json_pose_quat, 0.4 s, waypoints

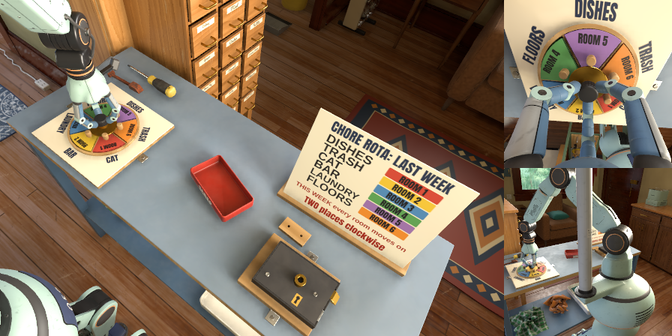R 396 288 54, -1 1 -100, -39 -92 0, 26, tips 0 -21 146, 18 10 146, -18 10 146. Base. Camera 143 -343 724, 48 29 -83, 62 -78 8
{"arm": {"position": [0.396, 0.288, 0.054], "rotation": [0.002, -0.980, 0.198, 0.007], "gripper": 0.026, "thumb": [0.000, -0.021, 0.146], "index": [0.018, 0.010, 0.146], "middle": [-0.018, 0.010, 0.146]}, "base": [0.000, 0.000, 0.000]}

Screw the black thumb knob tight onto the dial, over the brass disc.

{"arm": {"rotation": [0.002, -0.943, 0.333, 0.006], "gripper": 0.011, "thumb": [0.000, -0.008, 0.140], "index": [0.002, 0.001, 0.138], "middle": [-0.002, 0.000, 0.137]}}
